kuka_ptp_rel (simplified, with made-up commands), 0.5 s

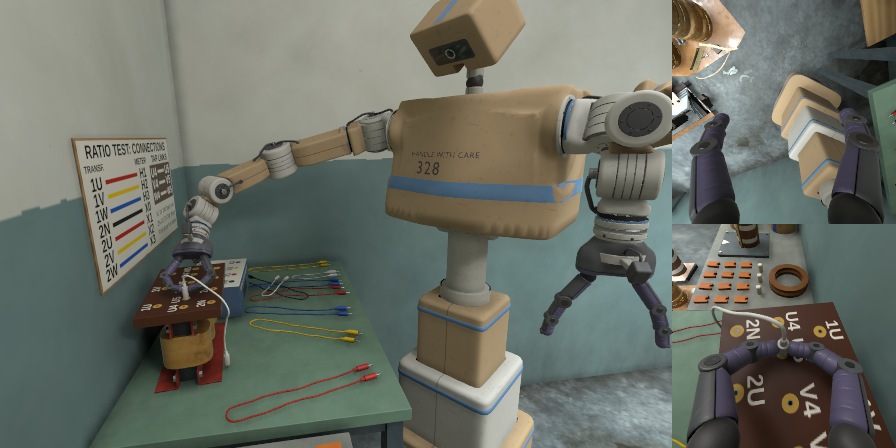R joints 72 48 -91 46 -30 38 143, 581 -381 200, 52 59 -62, 76 -65 2, 7, tips 0 -13 130, 0 11 131. L joints 120 56 -128 141 -69 1 -72, 252 331 236, -1 0 -100, 47 -88 0, 126, tips 0 75 146, 0 -74 147. Torso joints 583. Base. Camera 880 400 531, -69 -69 -23, -70 71 -3

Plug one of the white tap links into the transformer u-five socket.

R: PTP_REL {A1 0.16, A2 0.50, A3 0.19, A4 0.71, A5 -0.23, A6 -0.25, A7 -0.03}
R: GRIP(0.0)
R: SET_thumb({thumb_x 0.0, thumb_y -6.3, thumb_z 5.6})
R: SET_index({index_x 0.0, index_y 9.0, index_z 9.3})
L: PTP_REL {A1 0.05, A2 0.14, A3 -0.03, A4 0.37, A5 -0.04, A6 -0.19, A7 0.21}
